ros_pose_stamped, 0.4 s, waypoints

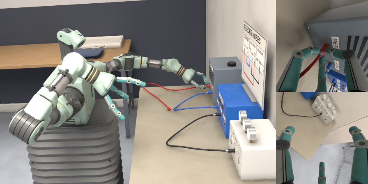R 325 -350 350, 78 7 -62, 27 -93 23, 142, tips 0 -82 147, 71 41 147, -71 41 147. L 708 513 63, 82 -21 -53, 57 27 78, 15, tips 0 18 145, 13 -8 146, -12 -7 145. Base. Camera 444 -1643 880, -6 93 -36, 100 4 -6
right_pose: {position: {x: 0.3246, y: -0.3504, z: 0.3502}, orientation: {x: 0.884, y: 0.175, z: 0.431, w: 0.044}}
right_gripper: {position: 0.1421}
right_thumb: {thumb_x: 0.0000, thumb_y: -0.0818, thumb_z: 0.1467}
right_index: {index_x: 0.0707, index_y: 0.0408, index_z: 0.1467}
right_middle: {middle_x: -0.0707, middle_y: 0.0408, middle_z: 0.1467}
left_pose: {position: {x: 0.7078, y: 0.5127, z: 0.0626}, orientation: {x: 0.565, y: 0.667, z: 0.211, w: 0.438}}
left_gripper: {position: 0.0155}
left_thumb: {thumb_x: 0.0000, thumb_y: 0.0179, thumb_z: 0.1454}
left_index: {index_x: 0.0129, index_y: -0.0079, index_z: 0.1455}
left_middle: {middle_x: -0.0122, middle_y: -0.0074, middle_z: 0.1451}
base: {forward: 0.0000, left: 0.0000, turn_left: 0.000}

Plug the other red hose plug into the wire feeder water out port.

right_middle: {middle_x: -0.0707, middle_y: 0.0408, middle_z: 0.1468}
left_pose: {position: {x: 0.7082, y: 0.5124, z: 0.0621}, orientation: {x: 0.565, y: 0.667, z: 0.211, w: 0.437}}
left_gripper: {position: 0.0286}
left_thumb: {thumb_x: 0.0000, thumb_y: 0.0228, thumb_z: 0.1468}
left_index: {index_x: 0.0190, index_y: -0.0112, index_z: 0.1462}
left_middle: {middle_x: -0.0189, middle_y: -0.0113, middle_z: 0.1463}
base: {forward: -0.0003, left: -0.0001, turn_left: 0.001}
